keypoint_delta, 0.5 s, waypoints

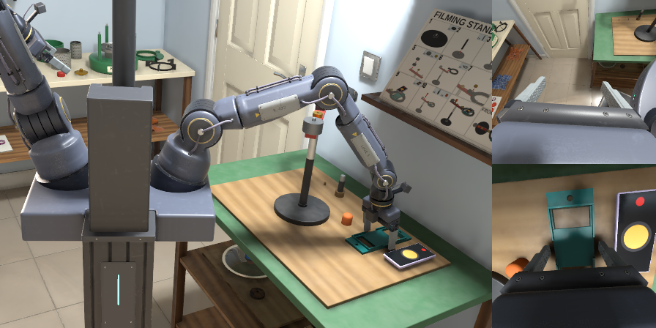R 494 909 1451, 18 98 11, 52 0 -85, 95. L -502 523 1652, 54 64 55, 57 20 -80, 110. Base. Camera 1717, 4 44 90, 99 -10 0

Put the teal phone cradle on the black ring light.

R500500500530500450470500549 L500500500500500500500500500 B500500500
